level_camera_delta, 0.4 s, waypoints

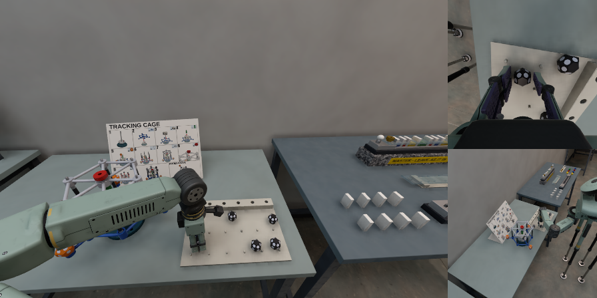R -85 549 293, 0 100 0, -20 0 98, 43. Base. Camera 580, 0 55 83, 100 0 0

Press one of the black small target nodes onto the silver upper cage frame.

R500502500500500500460
